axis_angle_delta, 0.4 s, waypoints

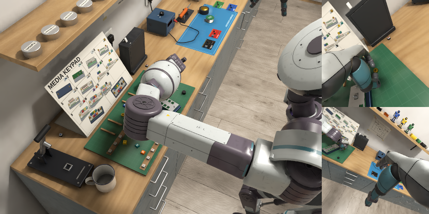R 327 -561 405, 0 0 -100, 100 -9 0, 119, tips 21 -14 152, 30 130 154, 6 130 155. L 732 -232 15, 0 1 -100, -99 11 0, 12, tips 24 -35 133, 26 -81 136, 9 -55 93. Camera 262 696 1097, 27 -58 -77, -90 -43 1

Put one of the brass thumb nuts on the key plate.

right position: 0.0 0.0 0.0; thumb: 0.0 0.0 0.0; index: 0.0 0.0 0.0
left position: 0.0 -0.4 -0.9; rotation: -0.38 -0.92 0.06 0.2; gripper: 1.2; thumb: 0.0 0.0 0.0; index: 0.0 0.0 0.0; middle: 0.0 0.0 0.0
